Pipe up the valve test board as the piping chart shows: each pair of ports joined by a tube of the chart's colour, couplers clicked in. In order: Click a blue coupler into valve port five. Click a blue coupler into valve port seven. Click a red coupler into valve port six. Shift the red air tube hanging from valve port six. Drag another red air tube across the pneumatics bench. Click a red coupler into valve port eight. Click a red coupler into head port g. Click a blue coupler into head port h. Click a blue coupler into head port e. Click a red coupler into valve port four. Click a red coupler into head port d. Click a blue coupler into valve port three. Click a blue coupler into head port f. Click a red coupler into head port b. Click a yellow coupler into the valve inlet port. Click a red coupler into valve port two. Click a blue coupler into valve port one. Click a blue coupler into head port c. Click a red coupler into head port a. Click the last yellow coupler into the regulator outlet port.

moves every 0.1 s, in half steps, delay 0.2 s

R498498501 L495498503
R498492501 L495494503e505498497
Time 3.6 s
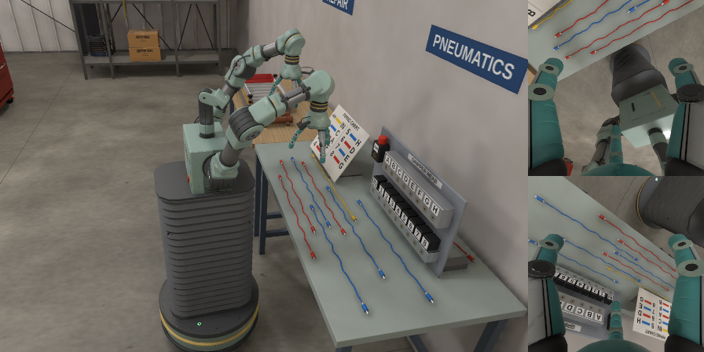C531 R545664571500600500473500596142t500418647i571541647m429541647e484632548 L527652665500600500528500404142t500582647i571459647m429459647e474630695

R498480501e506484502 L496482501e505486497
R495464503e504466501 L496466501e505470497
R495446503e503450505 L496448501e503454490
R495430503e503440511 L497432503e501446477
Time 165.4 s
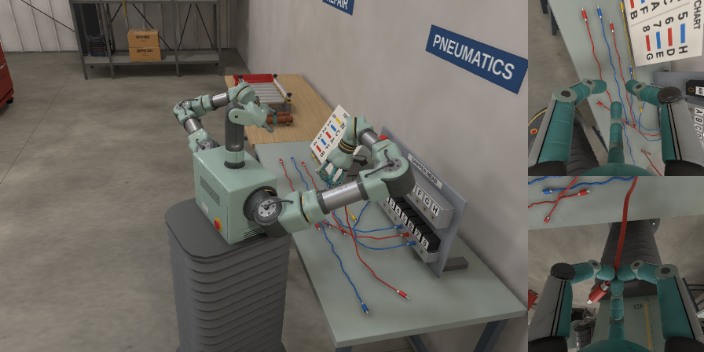C531 R557699568475596508455496411002t500490631i508506632m494505632e590642495 L509695684552579532567438542031t500524647i520488647m480489646e413675667

R469606583497522491500
R472612579495522490500
R474614574495522490500
R477620568495522490500
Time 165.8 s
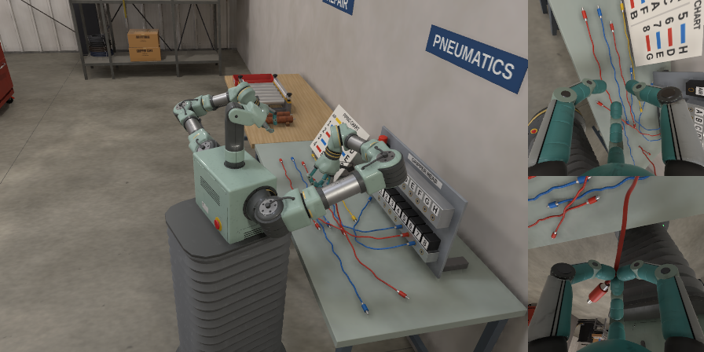C531 R553713580480598508446496416002t500490631i508506632m494505632e591648513 L509695684552579532567438542031t500524647i520488647m480489646e413675667

R478622565495522490500
R481624563495522490500
R482624561495522490500
R482624561494522492500
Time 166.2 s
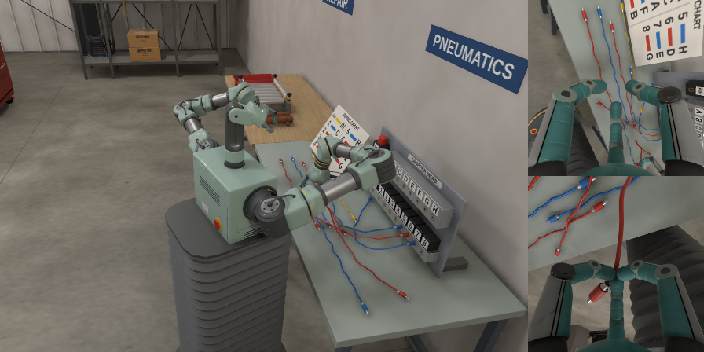C531 R550732592486599506436496423002t500490631i508506632m494505632e588657529 L509695684552579532567438542031t500524647i520488647m480489646e413675667

R482624559494522492500
R482624559494522492500
R483624556494520492500
R484616547492516491500
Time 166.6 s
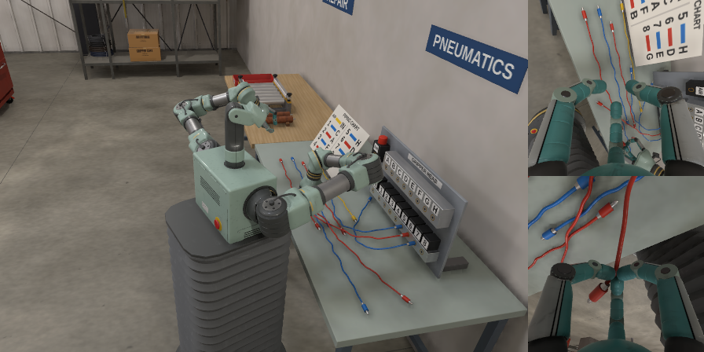C531 R547752602491599503427495432002t500490631i508506632m494505632e583670544 L509695684552579532567438542031t500524647i520488647m480489646e413675667

R487604538492512491500
R491582522494508492500
R494560513495504494500
R497536503t500504496i492494492m506495493
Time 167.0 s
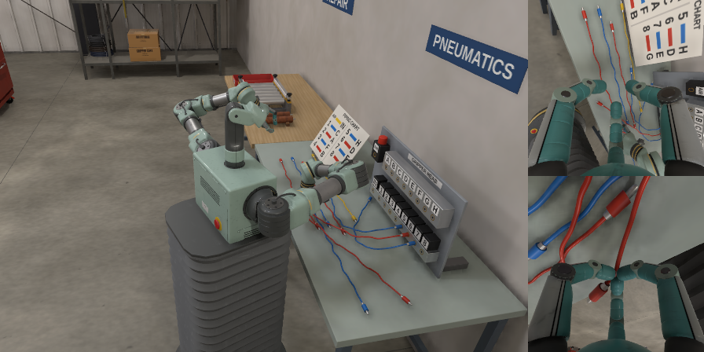C531 R545771610495600499421496438002t500490631i508506632m494505632e576683554 L509695684552579532567438542031t500524647i520488647m480489646e413675667

Rt500494500i504501498m494502499
R501504498501500498500t500487502i512506501m486506501
Rt500487502i514507501m484507501
Rm488505502
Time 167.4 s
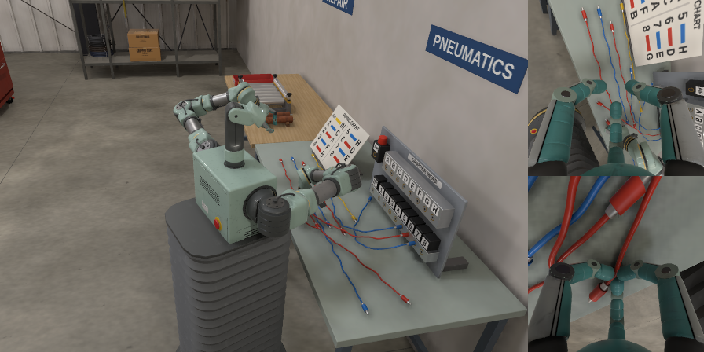C531 R545777611497600498421496439007t500486631i509506631m492506631e574686556 L509695684552579532567438542031t500524647i520488647m480489646e413675667

Rt500497500i504502501m495502501
hold
Rm501500500
Rt500501500
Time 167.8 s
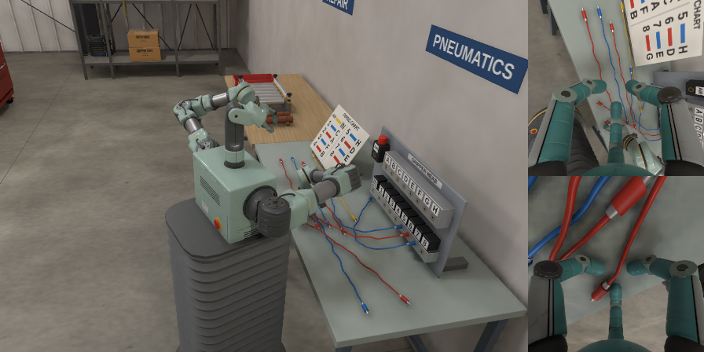C531 R545777611497600498421496439033t500475633i521512633m479512633e574686556 L509695684552579532567438542031t500524647i520488647m480489646e413675667

R499496496
R499494496
R499488496
R499474498
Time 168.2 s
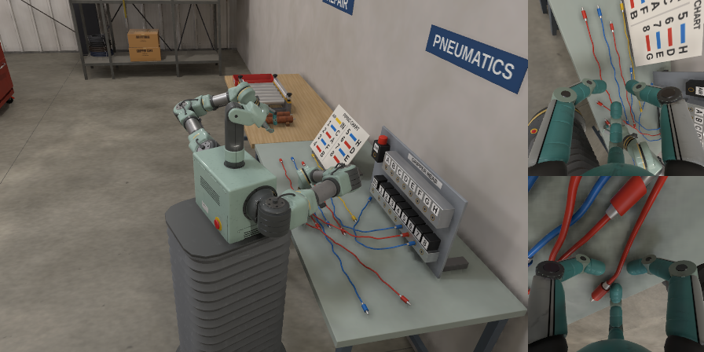C531 R545777611497600498421496439032t500476633i521512633m479512633e574686556 L509695684552579532567438542031t500524647i520488647m480489646e413675667

R499454498
R499426498
R499408498
R499424498
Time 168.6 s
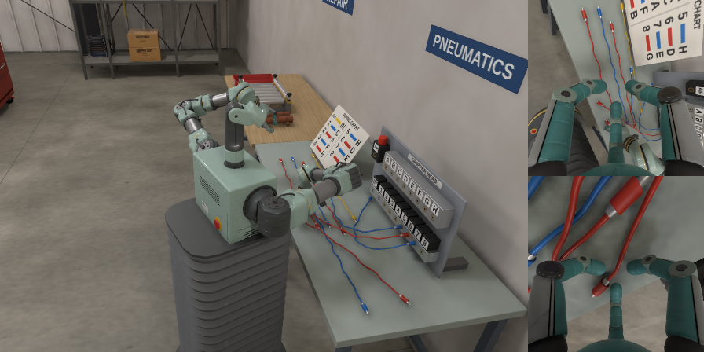C531 R545772611497600498421497439032t500476633i521512633m479512633e575682555 L509695684552579532567438542031t500524647i520488647m480489646e413675667

R499452496
hold
hold
hold
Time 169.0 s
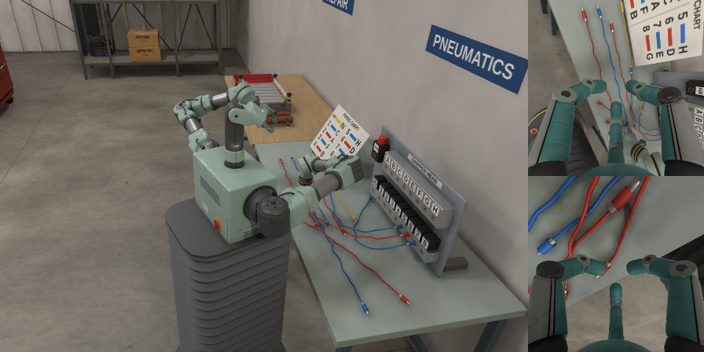C531 R545762611497600498421497439032t500476633i521512633m479512633e576675554 L509695684552579532567438542031t500524647i520488647m480489646e413675667

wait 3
R501498496
hold
hold
R501454496
R499414496
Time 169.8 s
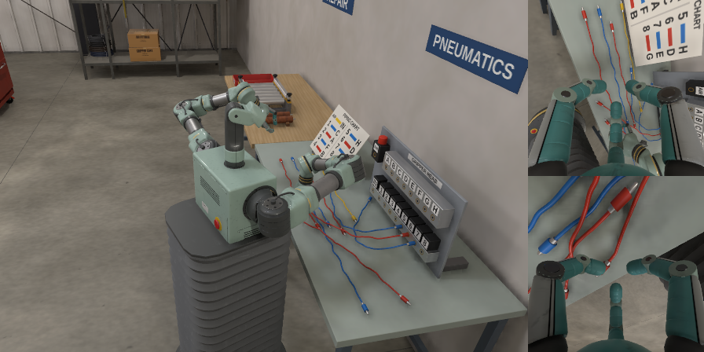C531 R545762611497600498421496439032t500476633i521512633m479512633e576675554 L509695684552579532567438542031t500524647i520488647m480489646e413675667

R499412498
R497442495
hold
hold
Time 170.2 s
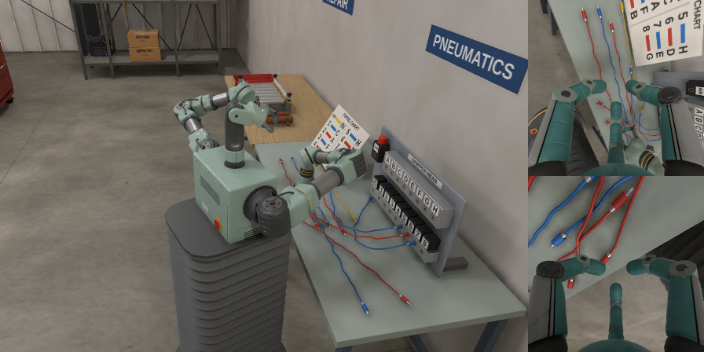C531 R545751611497600498421497439032t500476633i521512633m479512633e576667553 L509695684552579532567438542031t500524647i520488647m480489646e413675667

hold
hold
B500497496
B498489484
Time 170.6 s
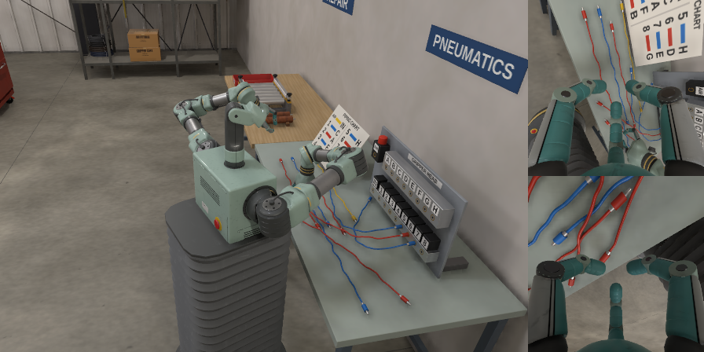C531 R545751611497600498421496439032t500476633i521512633m479512633e576667552 L509696684552579532567438542031t500524647i520488647m480489646e413675667

B496478466
B494466449
B493458437
R505496489 B491453431
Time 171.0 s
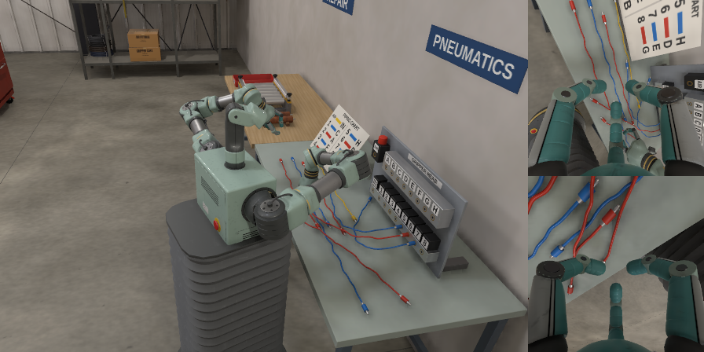C531 R554751598497600497416496446032t500476633i521512633m479512633e581667536 L523696675555579527570438536031t500524647i520488647m480489646e428675664

B491453430
B491457436
B493465446
B495475461
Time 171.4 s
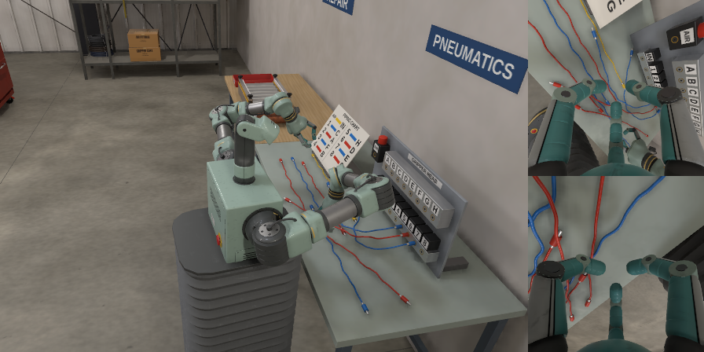C531 R572751561496600499407496463032t500476633i521512633m479512633e585667497 L557695641559579517576439522031t500524647i520488647m480489646e459675652

B498487479
hold
hold
hold
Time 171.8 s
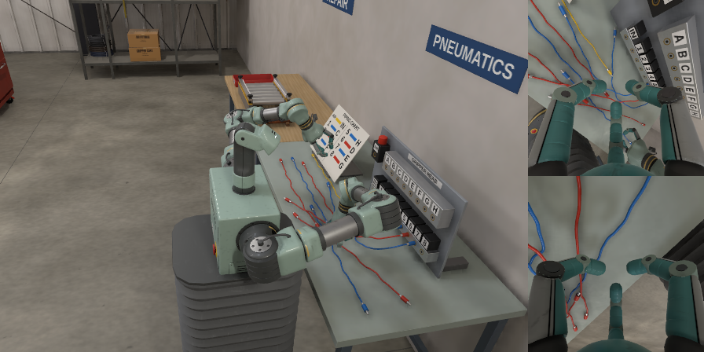C531 R576750547497600499405497470032t500476633i521512633m479512633e584667483 L567695629560579513577438516031t500524647i520488647m480489646e470675646

hold
hold
hold
hold
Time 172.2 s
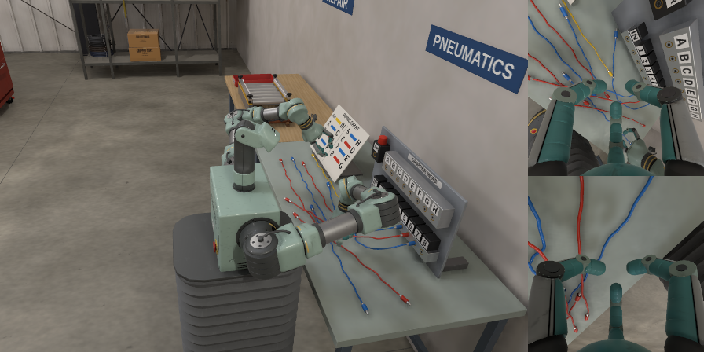C531 R576751549497600499405496470032t500476633i521512633m479512633e585667483 L566696630560579512577438517031t500524647i520488647m480489646e471675647

hold
hold
hold
hold
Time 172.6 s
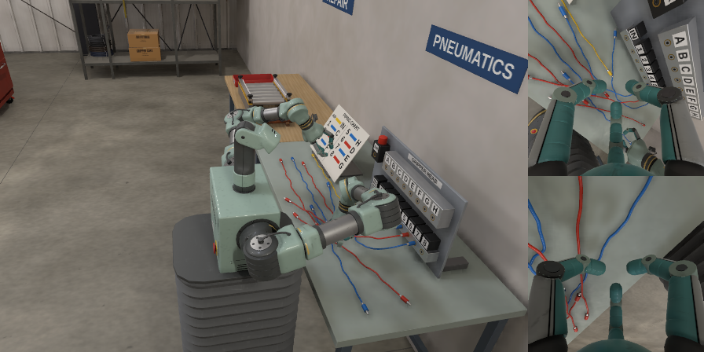C531 R576751549497600499405496470032t500476633i521512633m479512633e585667483 L567695630560579512577438516031t500524647i520488647m480489646e470675647

hold
hold
Rt500496503i503502503m497502503
Rt500483511i516509512m484509512
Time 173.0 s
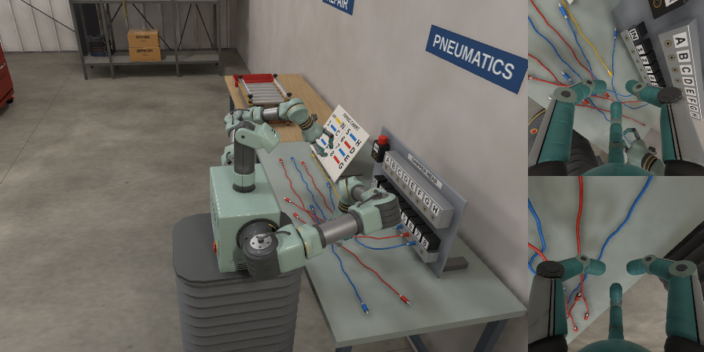C531 R576751549497600499405496470032t500476633i521512633m479512633e585667483 L567695630560579512577438517031t500524647i520488647m480489646e471675647

Rt500461516i534520516m466520516
Rt500451510i539523510m461523511
Rt500463502i533519501m467519502
Rt500480497i519511497m481511497
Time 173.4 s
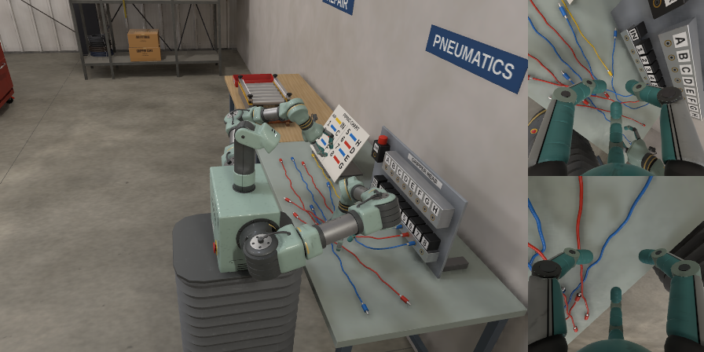C531 R576751549497600499405496470105t500438649i552530650m448530649e585667483 L567695630560579512577438517031t500524647i520488647m480489646e470675647

hold
hold
R517498484t500501500i499500500m500499500
R536500469498502499500t500515500i492495500m508495500
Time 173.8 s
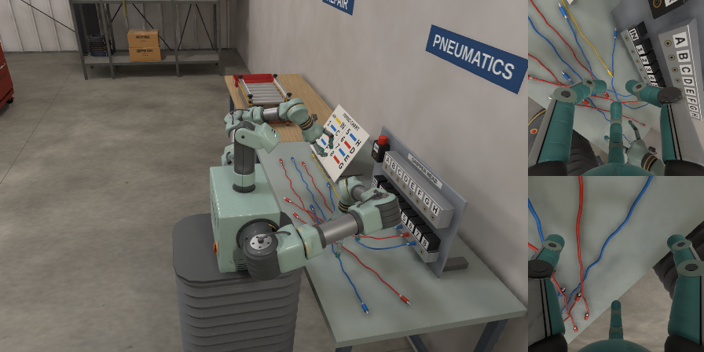C531 R576751549497600499405496470142t500418647i570541647m430541647e585667483 L567695630560579512577438517031t500524647i520488647m480489646e470675647

R556506459493512494500t500514500i490494500m510494500
R563514456489522488500t500510499i491495499m509495499
R564518461485532481500t500505499i491495499m509495499
R563518465482536478500t500504500i491495500m510495500
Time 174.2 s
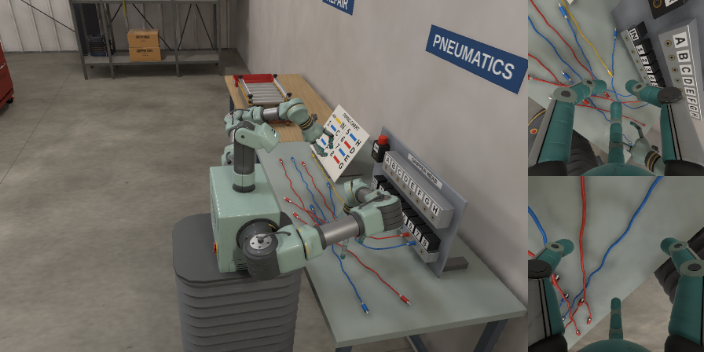C531 R584752543500600495403499477119t500433646i559534647m441534647e586667480 L567695630560579512577438516031t500524647i520488647m480489646e471675647

R558518465480538475500t500504500i490494500m511494500
R557516465481538473500t500506500i490494500m511494500
R555514464483538472500t500507500i490494500m510494500
R555510462483538472500t500508500i490494500m510494500
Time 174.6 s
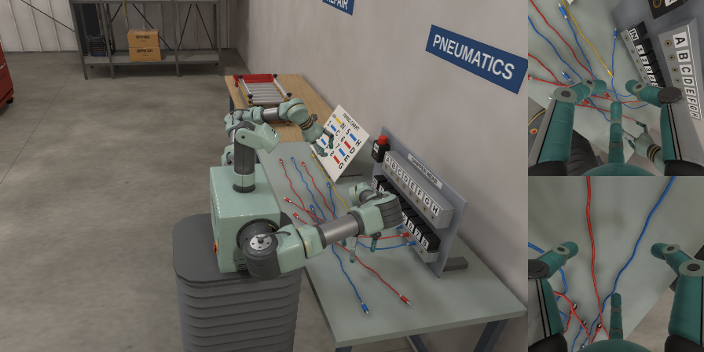C531 R593755538509599485401508494099t500438646i548528647m452528647e585666483 L566695630560579512577438517031t500524647i520488647m480489646e470675647

R553508462485538473500t500508500i490494500m510494500
R551506461485538473500t500508500i490494500m510494500
R549504461486538471500t500509500i490494500m510494500
R546502459486538469500t500512500i489494500m510494500e494516519
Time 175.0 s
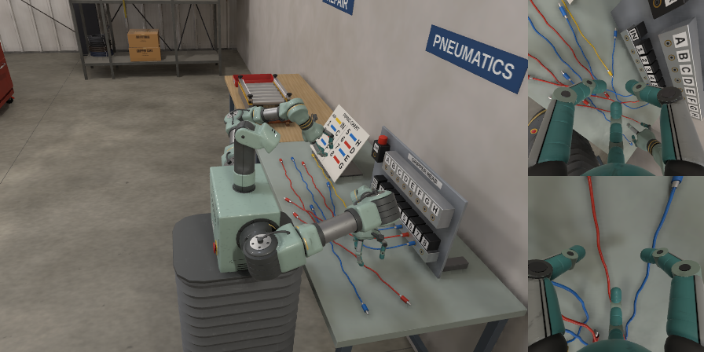C531 R603757532520594473404525515071t500450646i535520647m466520647e583666486 L567695630560579512577438516031t500524647i520488647m480489646e470675647

R544500459487538467500t500512500i489494500m510494500e497524516
R541498460487536467500t500512500i490494500m509495500e498528512
R541498460489536467500t500512500i495497500m505497500e501534511
R539496460489534467500t500512500i497498500m503498500e500530506
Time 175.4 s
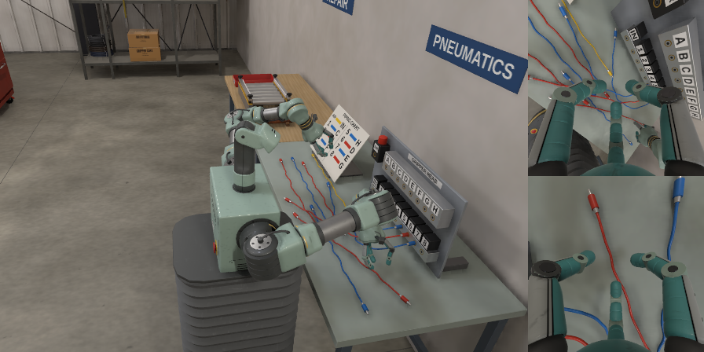C531 R611757525529587461415542532042t500465647i523513647m477513647e583669488 L566695630560579512577438517031t500524647i520488647m480489646e470675647

R537494459490534466500t500501500i496498499m504498499e500530508
R535494460490534464500t500505498i489494496m511494496e497526511
R532494462490534464500t500502500i498499500m501499500e496530513
R531496461493532462500t500508498i494496497m506497497e498534512
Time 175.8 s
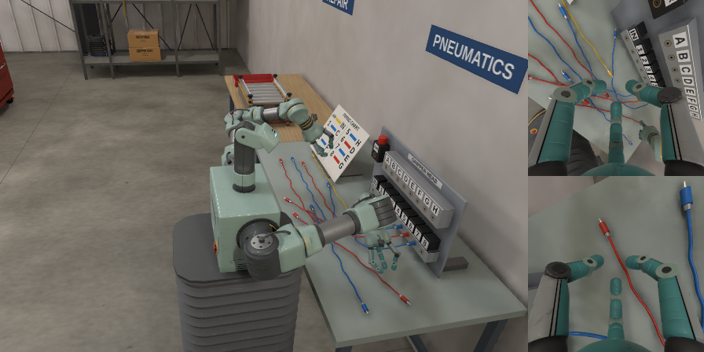C531 R617757520535580452429557542030t500472646i518510646m482510645e583673489 L567695630560579512577438517031t500524647i520488647m480489646e470675647

R528496462493532462500t500501501i505503502m495503502e496532513
R524500461493530462500t500501501
R519512466493526467500
R515524471495520474500
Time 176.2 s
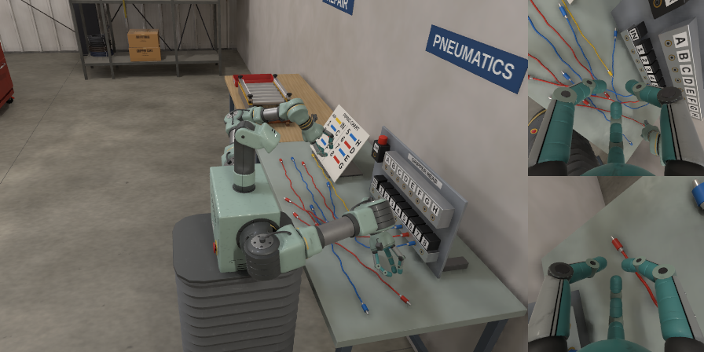C531 R622756514541570441450571550028t500476646i518510646m482511646e583677490 L566696630560579512577438517031t500524647i520488647m480489646e470675647

R511534476497514482500
R508536481
R504526487
hold
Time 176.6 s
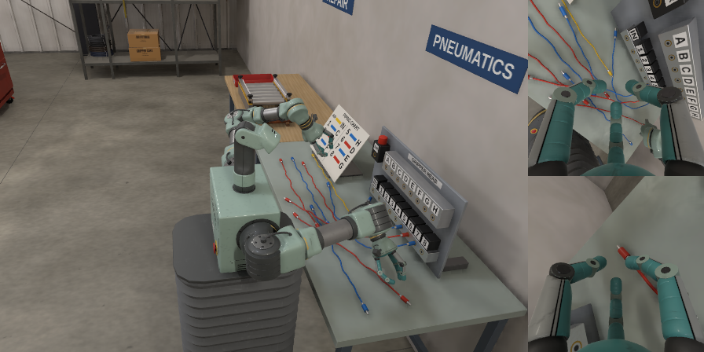C531 R624761510543564436464577553031t500477647i520512647m480512647e582682492 L566695630560579512577438517031t500524647i520488647m480489646e471676647

R499504496
hold
hold
hold
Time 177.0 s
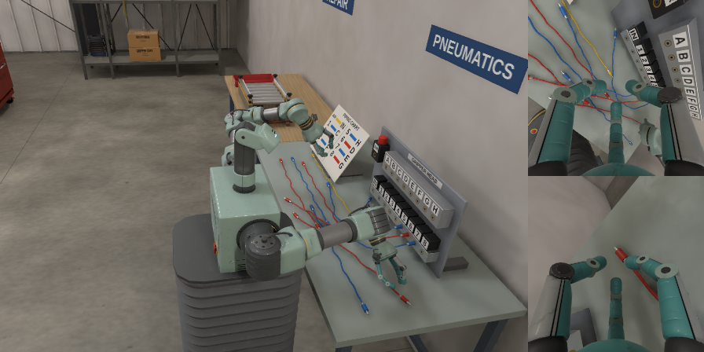C531 R624763509543563436465577553031t500477647i520512647m480512647e582684492 L566695630560579512577438516031t500524647i520488647m480489646e471675647

R506504487
R511512478
R518520468502502501500
R521524465502504501500
R521528465
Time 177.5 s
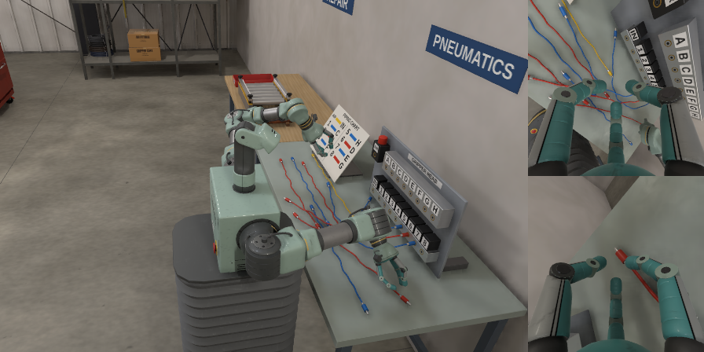C531 R626765506542564436465577553031t500477647i520512647m480512647e583685490 L566695630560579512577438517031t500524647i520488647m480489646e471675647

R520530468501504498500
R513530477
R507526483t500501500i499499500m501499500
R503520490t500504499i495497498m505497498
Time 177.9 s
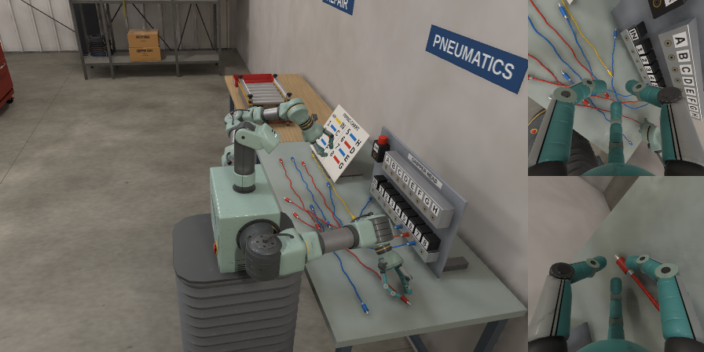C531 R629770502541564435466577554031t500477647i520512647m480512647e584690487 L567695630560579512577438516031t500524647i520488647m480489646e471676647

R500516494t500503500i497498500m503498500
R499514498t500503499i497498499m503498499
R499510498t500507497i491495496m509495496
Rt500501500i498499500m502499500
